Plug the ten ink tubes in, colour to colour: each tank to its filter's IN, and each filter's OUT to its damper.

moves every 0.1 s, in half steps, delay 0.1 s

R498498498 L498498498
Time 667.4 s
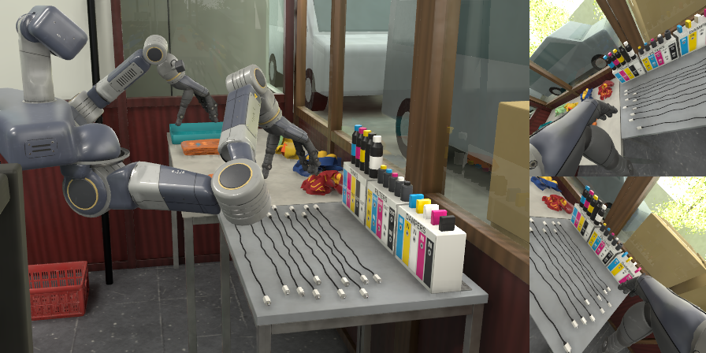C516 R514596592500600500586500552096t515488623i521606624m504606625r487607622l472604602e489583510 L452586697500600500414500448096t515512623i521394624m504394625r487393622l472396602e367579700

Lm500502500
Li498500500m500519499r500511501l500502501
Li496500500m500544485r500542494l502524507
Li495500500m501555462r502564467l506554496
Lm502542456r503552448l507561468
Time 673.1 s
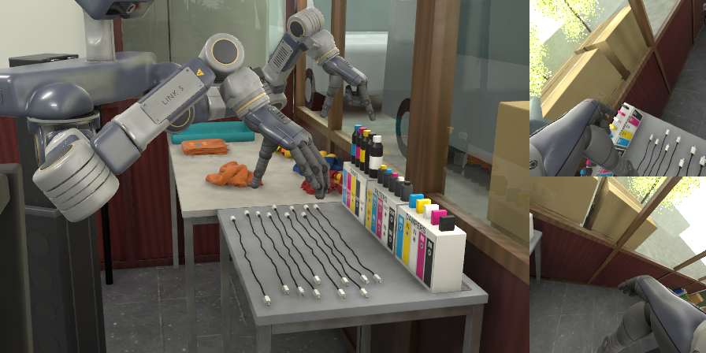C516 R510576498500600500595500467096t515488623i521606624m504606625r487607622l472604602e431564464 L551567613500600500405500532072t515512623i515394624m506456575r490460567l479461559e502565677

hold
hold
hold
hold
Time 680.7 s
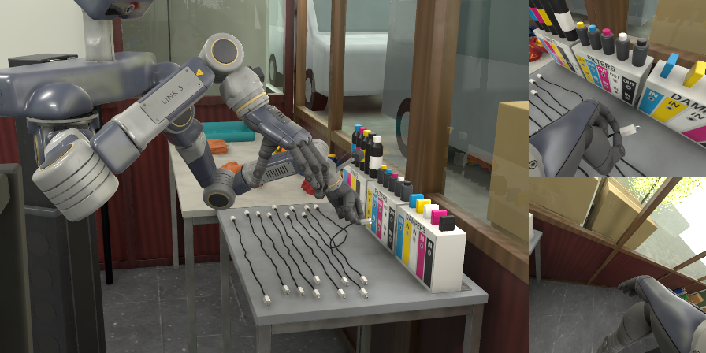C516 R510576498500600500595500467096t515488623i521606624m504606625r487607622l472604602e432564464 L566649645533584457462470412000t517462606i519448607m507455562r490457556l478458551e470630666

L503530571485442510500e516490502
L510540564485442510500
L516546550485444510500
L517544537489452509500
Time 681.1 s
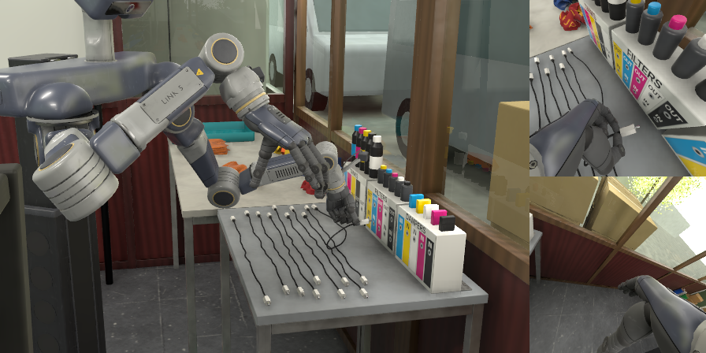C516 R510576498500600500595500467096t515488623i521606624m504606625r487607622l472604602e432564464 L568657660543582463505457410000t517462606i519448607m507455562r490457556l478458551e473628666

L517540522491464507500
L517532512496482503500
L513524508
L507512505500498500500
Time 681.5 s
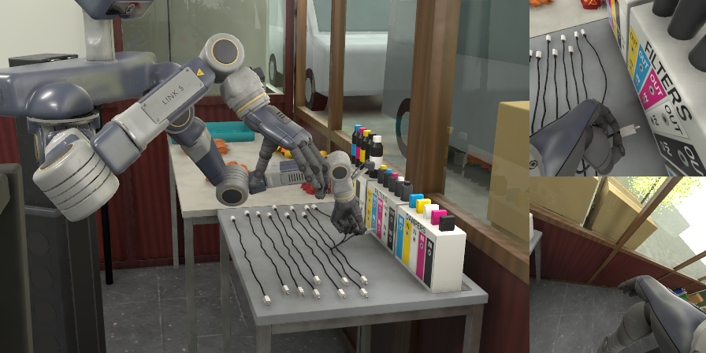C516 R510576498500600500595500467096t515488623i521606624m504606625r487607622l472604602e432564464 L572666664547583469526453416000t517462606i519448607m507455562r490457556l478458551e478626663

hold
L500500500
hold
hold
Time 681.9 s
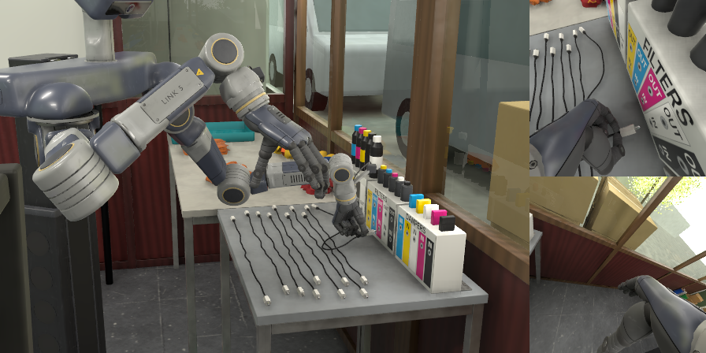C516 R510576498500600500595500467096t515488623i521606624m504606625r487607622l472604602e431564464 L573667665547583469527453416000t516462606i519448607m507455562r490457556l478458551e479625663

hold
hold
L512504504496500512500
L526508505493498523500
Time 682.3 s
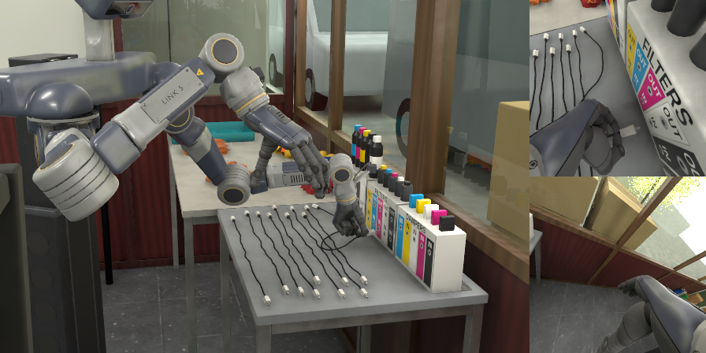C516 R510576498500600500595500467096t515488623i521606624m504606625r487607622l472604602e432564464 L574667665546583469528453416000t516462606i519448607m507455562r490457556l478458551e479625663

L526502503496496518500
L516498500
L510498501500500500500
L510496503
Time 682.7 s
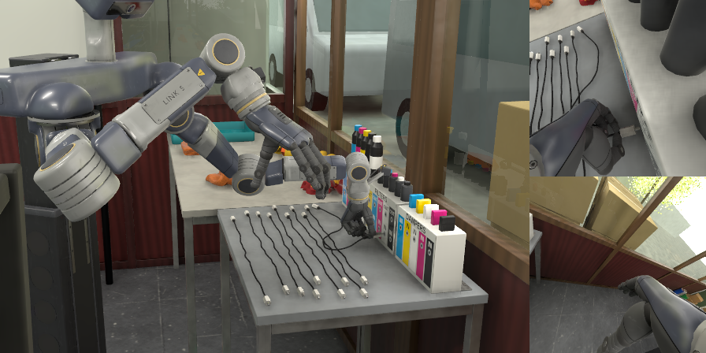C516 R510576498500600500595500467096t515488623i521606624m504606625r487607622l472604602e432564464 L578669666538587467534454418000t516462606i519448607m507455562r490457556l478458551e489618662

L512492504501498494500
L516486502502494488500
L516486502502496488500i506523482
hold
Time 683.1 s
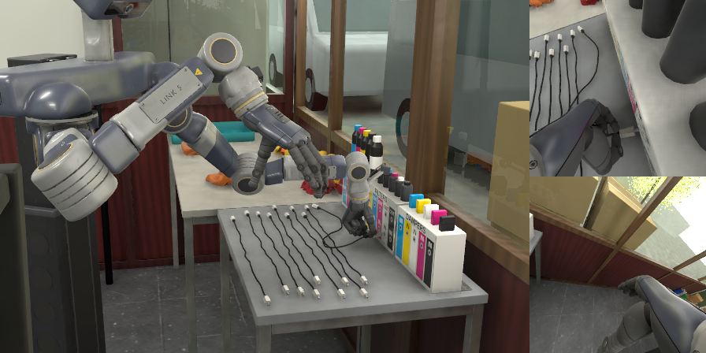C516 R509576499500600500595500467096t515488623i521606624m504606625r487607622l472604602e432564464 L579668666542585469535453419000t514461606i519448607m507455563r490457556l478458551e490617662

hold
hold
hold
L504494499500504502500
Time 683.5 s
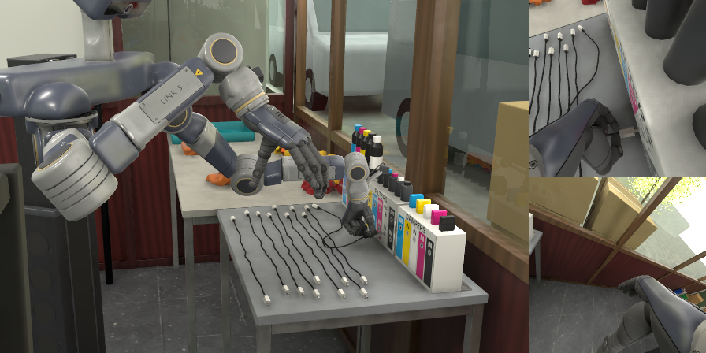C516 R510576498500600500595500467096t515488623i521606624m504606625r487607622l472604602e432564464 L579668666542585469534453419000t514461606i519448608m507455562r490457556l478458551e489618662

L494500497499506508500
L486502496499506506500e499496508
L478498495e485510510
L472494496503502492500e469526508
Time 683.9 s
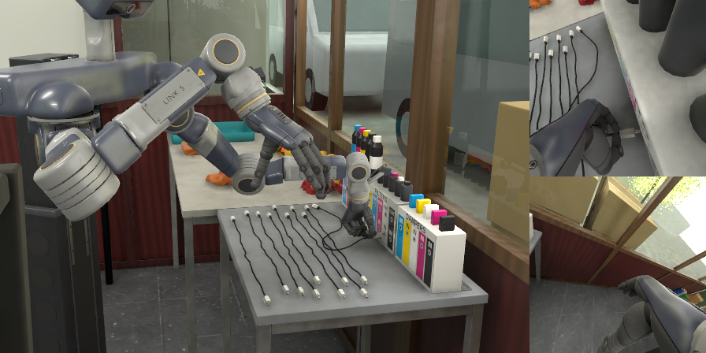C516 R511576498500600500595500467096t515488623i521606624m504606625r487607622l472604602e432564464 L578669665538586467533454418000t514461606i519448607m507455562r490457556l478458551e490617662

L474492497504502486500
L480494497504502486500
L488494498504502488500
L492496499501502492500
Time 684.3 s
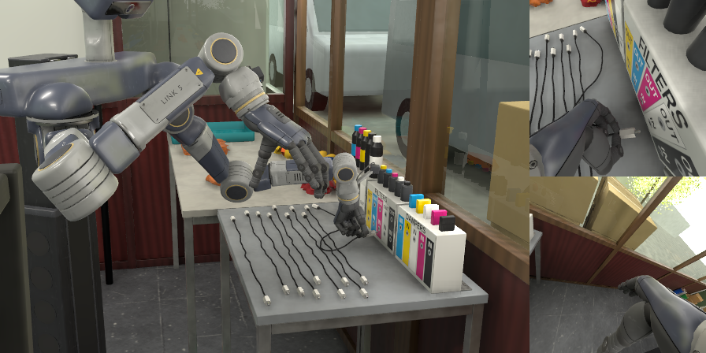C516 R510576498500600500595500467096t515488623i521606624m504606625r487607622l472604602e431564464 L574667665544584469529453416000t514461606i519448607m507455562r490457556l478458551e482623664

hold
hold
hold
L506502499497488508500
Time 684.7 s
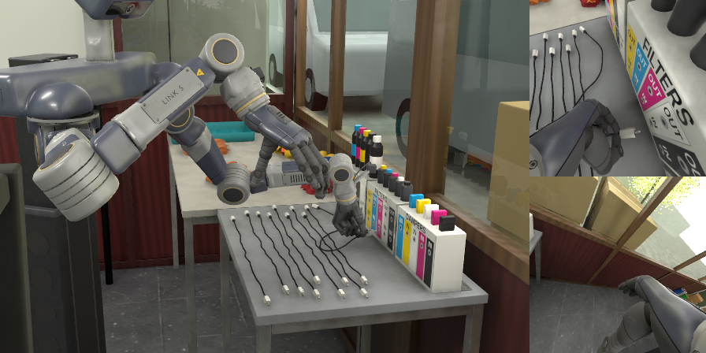C516 R510576498500600500595500467096t515488623i521606624m504606625r487607622l472604602e432564464 L573667665547583469527453416000t514461606i519448607m507455562r490457556l478458551e479625664

L512506500492478515500
L516508500490474517500
L516508502490476515500
L514502502495484509500
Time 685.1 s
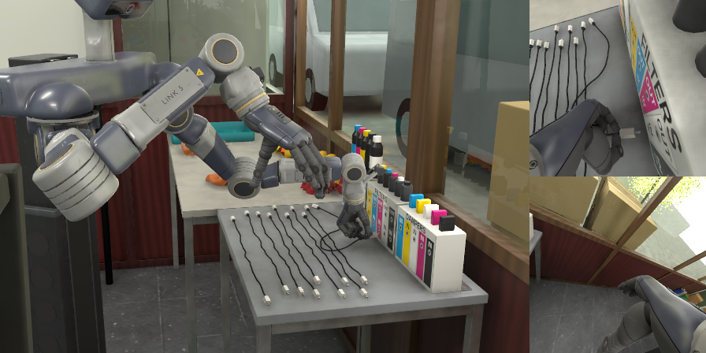C516 R510576498500600500595500467096t515488623i521606624m504606625r487607622l472604602e432564464 L576669665543585471544452424000t514461606i519448607m507455562r490457556l478458551e487620662

L510498501
L508498501
L510496501
L508494503500500498500
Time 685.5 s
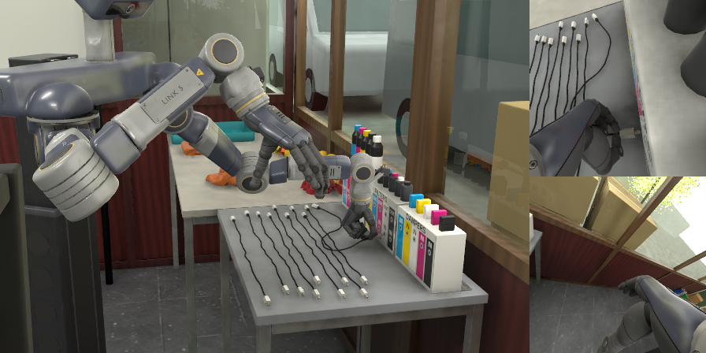C516 R510576498500600500595500467096t515488623i521606624m504606625r487607622l472604602e431564464 L579669665542586471549452427000t514461606i519448607m507455562r490457556l478458551e492616660

L506492503501498496500
hold
L504494502
hold
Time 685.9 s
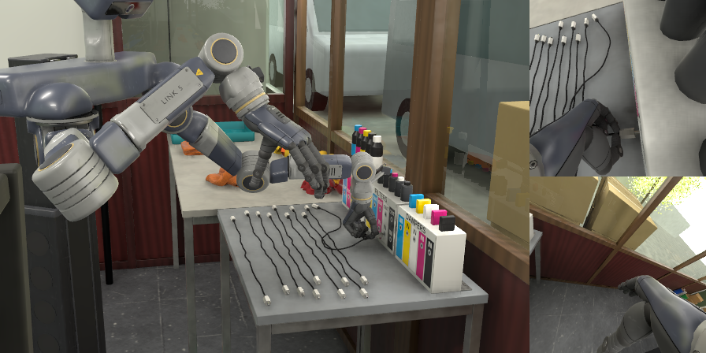C516 R510576498500600500595500467096t515488623i521606624m504606625r487607622l472604602e432564464 L580669666543586472549452428000t514461606i519448607m507455562r490457556l478458551e493615660

hold
L508486503501498494500
L513480506501496490500
L515482506502494488500
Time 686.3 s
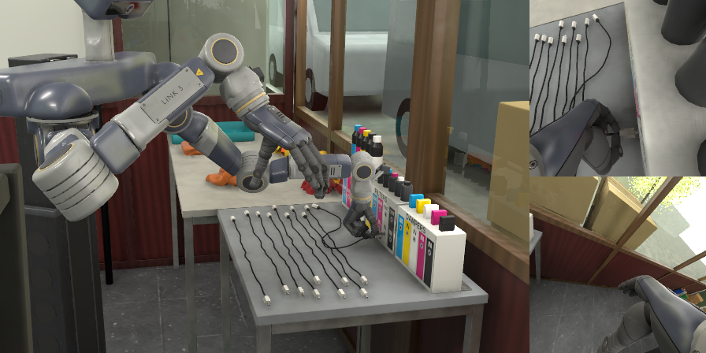C516 R510576498500600500595500467096t515488623i521606624m504606625r487607622l472604602e432564464 L580668666544585472549451428000t513461606i519448608m507455562r490457556l478458551e493615660

L520484505504496488500t508475481i506524480
L520488503504496488500
L522488501502498488500
L526488501501498490500
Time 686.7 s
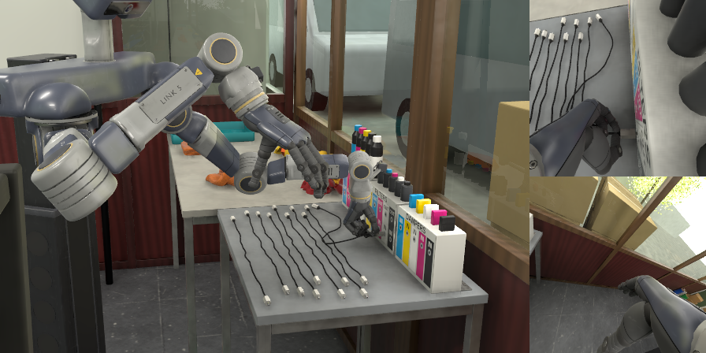C516 R510576498500600500595500467096t515488623i521606624m504606625r487607622l472604602e432564464 L581667667550583476550449430000t513460606i519447608m507455563r490457556l478458551e492616660

L528488502
L524488501
L526484501
hold
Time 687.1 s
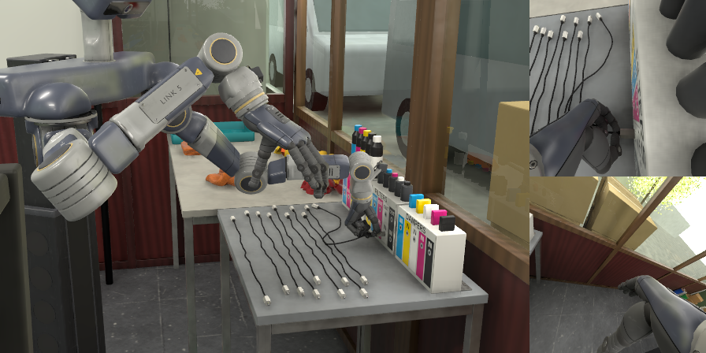C516 R509576498500600500595500467096t515488623i521606624m504606625r487607622l472604602e432564464 L582667667552582477550449430000t512459606i519446608m507454563r490457556l478458551e492616660

L526486501
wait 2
L508488501
L494490501t509478483i506525482
L490490501t508485488i505519487m500501503r500501502l500501501
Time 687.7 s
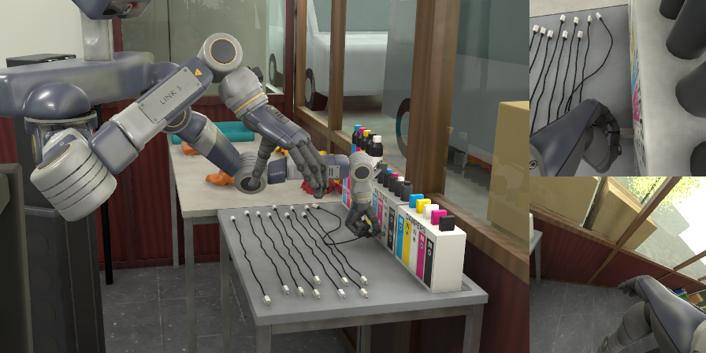C516 R510576498500600500595500467096t515488623i521606624m504606625r487607622l472604602e432564464 L582667667553582477550448430000t512458606i519445608m507454563r490457556l478458551e492617660

Lt506498497i501504496m500501506r500502506l501501503
Lt505508500i499493499m500502509l501502507
Lt505510501i499490500m500501505l501501505
Lt505509501i499491500m500500502r500500502
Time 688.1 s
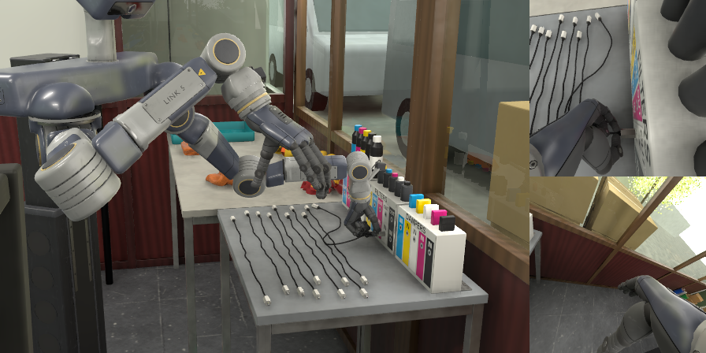C516 R510576499500600500595500467096t515488623i521606624m504606625r487607622l472604602e432564464 L582666666553581476548448430000t514462606i519444607m507456568r490459560l478460554e490618660

Lt502507501i499496501m500500502r500500502l500500502
Lt500501499m500500504
Lt499498499i500501500r500500502l500500502
Lr500500502
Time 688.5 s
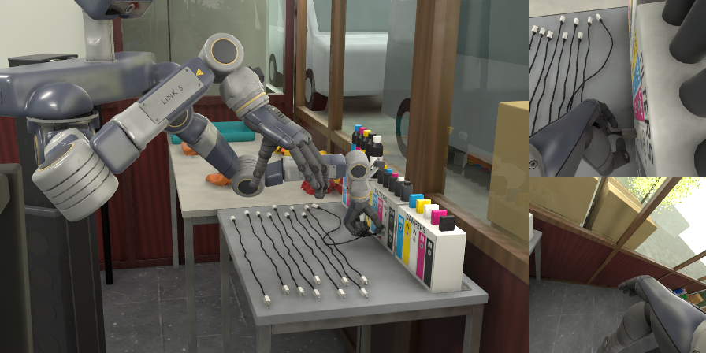C516 R510576498500600500595500467096t515488623i521606624m504606625r487607622l472604602e431564464 L581666667553581476548448430010t519471607i518436608m507457572r490459563l478460558e490618660

L494496499r500500502
L484486500
L474476499500502498500l501501501e482510514
L467472492504516497500
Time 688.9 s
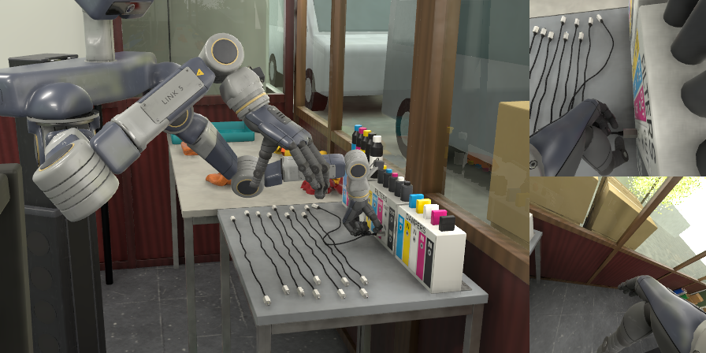C516 R510576498500600500595500467096t515488623i521606624m504606625r487607622l472604602e431564464 L580665667553581476548448430007t518469606i518437608m507457574r490459565l478460559e489619661

L466472483509532495500
L467476472513546494500
L469478462517554490500
L472482454517558490500
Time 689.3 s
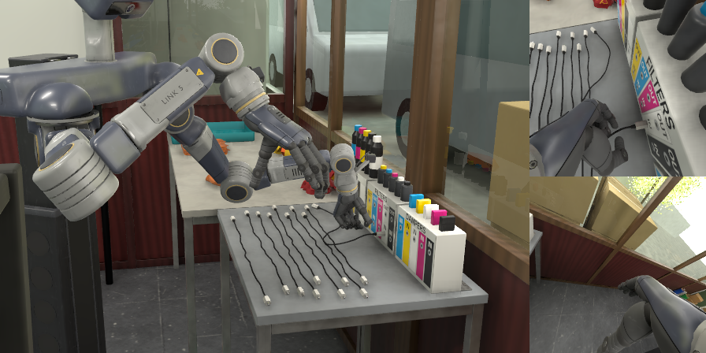C516 R510576499500600500595500467096t515488623i521606624m504606625r487607622l472604602e432564464 L574660664551581472534450420007t518468606i518437608m507457574r490460566l479461560e480624664

L474486448517558490500e459520505
L477492441517558490500e463518505
L478496437517558490500e466516500
L482500435517558490500e470514496
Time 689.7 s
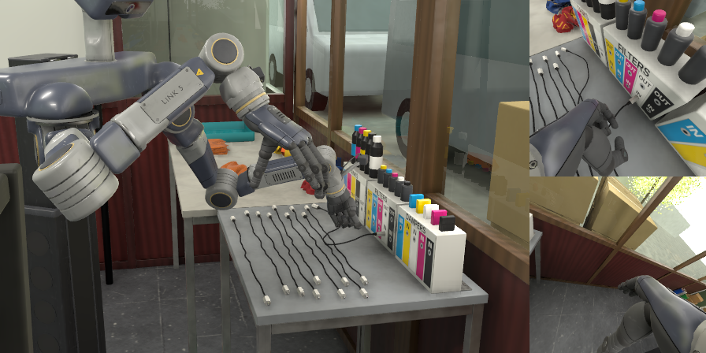C516 R510576498500600500595500467096t515488623i521606624m504606625r487607622l472604602e432564464 L568656653543582462493461408007t518468606i518437608m507457574r490460566l479461560e470630665

L484502433515558490500e474512497
L486506434515558492500e480510499
L490510436517556490500e484506500
L494514441517558490500e487502504
